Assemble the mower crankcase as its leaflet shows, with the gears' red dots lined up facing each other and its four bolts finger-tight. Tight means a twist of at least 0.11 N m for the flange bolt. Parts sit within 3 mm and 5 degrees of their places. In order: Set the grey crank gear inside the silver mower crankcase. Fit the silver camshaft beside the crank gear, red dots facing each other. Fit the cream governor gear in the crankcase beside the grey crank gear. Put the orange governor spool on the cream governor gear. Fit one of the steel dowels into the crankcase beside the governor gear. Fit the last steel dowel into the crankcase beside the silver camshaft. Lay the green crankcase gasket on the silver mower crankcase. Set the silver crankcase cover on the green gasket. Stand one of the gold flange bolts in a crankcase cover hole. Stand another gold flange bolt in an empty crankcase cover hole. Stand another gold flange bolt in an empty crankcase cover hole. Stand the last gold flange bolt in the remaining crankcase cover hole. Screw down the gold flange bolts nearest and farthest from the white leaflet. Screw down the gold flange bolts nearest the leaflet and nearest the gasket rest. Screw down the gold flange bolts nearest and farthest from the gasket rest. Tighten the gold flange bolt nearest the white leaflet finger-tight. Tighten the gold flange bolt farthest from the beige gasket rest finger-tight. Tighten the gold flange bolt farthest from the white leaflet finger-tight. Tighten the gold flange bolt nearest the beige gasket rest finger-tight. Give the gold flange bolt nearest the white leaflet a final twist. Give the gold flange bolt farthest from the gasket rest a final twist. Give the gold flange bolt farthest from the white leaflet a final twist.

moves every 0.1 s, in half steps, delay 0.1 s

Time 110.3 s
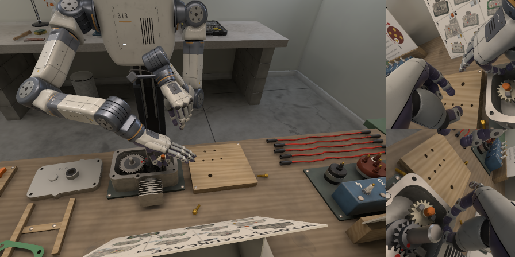C538 R480625360506598481597499522046t516546620i521561626m504653602r483643599l462622586e382587395 L493605387511598487437517576009t515470624i515436625m506456574r490460566l479461559e504622459

Rr500502498
Rl500501499
Rr500501498
Rr500500499
hold
hold
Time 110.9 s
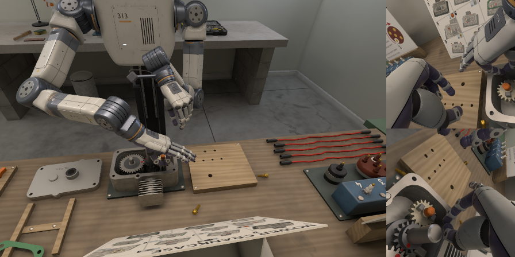C538 R480625360506598481597498522044t517548620i521561626m504653602r483645597l462623585e382587395 L493605387511598487437517576009t515470624i515436625m506456574r490460566l479461559e504622459

Rt499490503
Rr500500501
hold
Rt500495501
Rt500497500
Rt500497500
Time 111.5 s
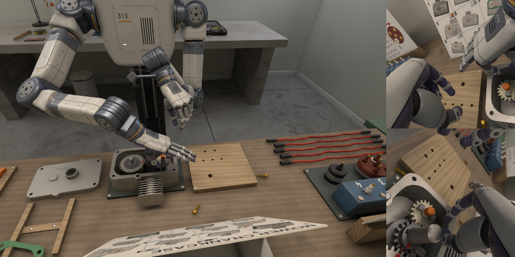C538 R480625360506598481597499522054t516538623i521561626m504653602r483645598l462623585e382587395 L493605387511598487437517576009t515470624i515436625m506456574r490460566l479461559e504622459

hold
hold
Rt500501500
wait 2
Rt499492502i494501500m499450524r502451523l508459520
Rt499493502m500404507r506407505l515423503
Rt500493502m502400464r507404463l515423468
